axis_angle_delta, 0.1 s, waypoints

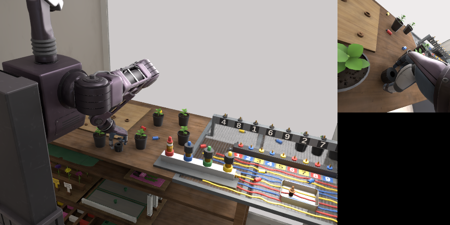R 374 21 28, 0 0 -100, 94 -34 0, 33, tips 13 8 104, 12 71 105, 5 36 62, -9 34 56, -18 33 50. Base. Camera -481 -747 773, 76 46 -45, 54 -84 5

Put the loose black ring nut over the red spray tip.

position: 0.0 0.0 0.0; rotation: -0.88 0.45 -0.12 0.1; gripper: 2.8; thumb: 0.0 0.5 0.0; index: 0.0 -0.5 0.0; middle: 0.0 0.0 0.0; ring: 0.0 0.0 -0.1; little: 0.0 0.0 0.0
base: 0.0 0.0 0.0
